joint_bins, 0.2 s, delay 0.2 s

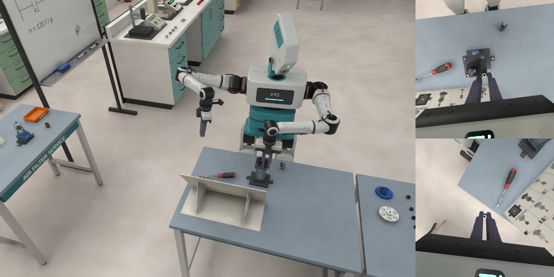R joints 141 72 -124 118 -77 99 -71, 375 -373 261, 6 -12 -99, 92 40 0, 9. L joints 91 10 -86 83 -90 94 -109, 465 -8 163, 0 0 -100, 4 100 0, 17. Torso joints 370. Base. Camera 1636 -54 1348, -74 -17 -65, -20 98 -3

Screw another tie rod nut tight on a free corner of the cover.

128 128 128 128 128 128 128 1 128 131 128 133 128 128 220 28 128 128 128 128
